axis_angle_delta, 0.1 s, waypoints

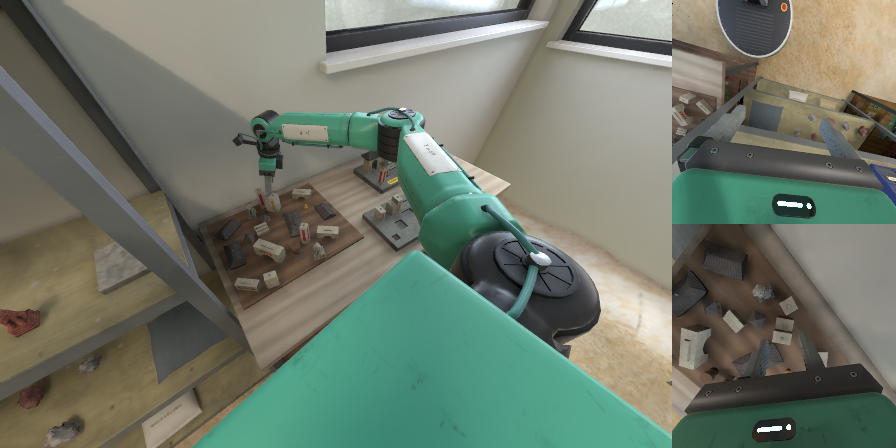R 745 -292 983, 12 15 -98, 81 -59 1, 44. L 316 279 1222, 0 0 -100, 0 100 0, 110. Base. Head -41 48. Camera 115 -51 1479, 50 -44 -75, -66 -75 0

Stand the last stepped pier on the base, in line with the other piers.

right position: -0.1 0.4 -0.4; rotation: 0.11 -0.08 -0.99 12.2
left position: 0.0 0.0 0.0; rotation: 0.00 -0.99 -0.11 0.2
base: 0.0 0.0 0.0
head: 0.2 0.0
